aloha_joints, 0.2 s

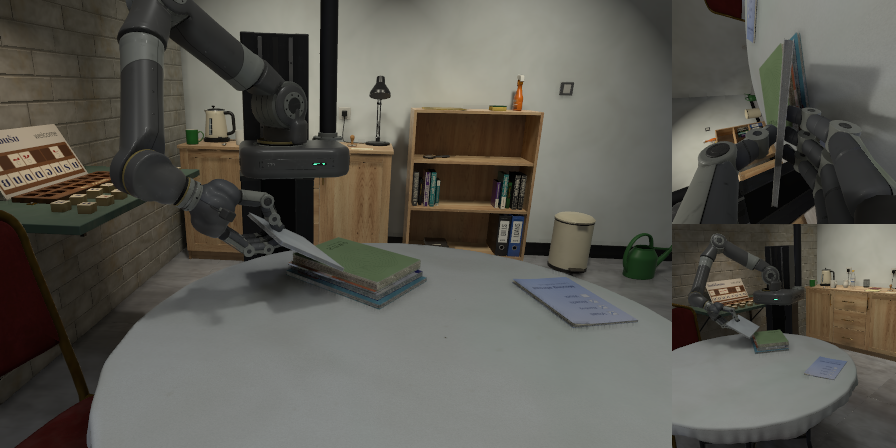R joints 57 52 29 107 -9 85 9, 423 -54 136, -26 81 -52, 16 -50 -85, 2, tips 0 -19 174, 30 7 176, 0 6 177, -30 5 177. Torso joints 747. Base. Camera 1353 -110 434, -94 20 -29, 20 98 2
[0.989, 0.905, 0.511, 1.871, -0.162, 1.485, 0.155, 0.01, 0.000, -0.019, 0.174, 0.030, 0.007, 0.176, 0.000, 0.006, 0.177, -0.030, 0.005, 0.177, 0.747, 0.000, 0.000, 0.000]

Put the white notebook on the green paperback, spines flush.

[0.924, 0.887, 0.555, 1.941, -0.175, 1.443, 0.181, 0.00, 0.000, 0.008, 0.162, 0.030, -0.005, 0.171, 0.000, -0.008, 0.170, -0.030, -0.009, 0.171, 0.747, 0.000, 0.000, 0.000]
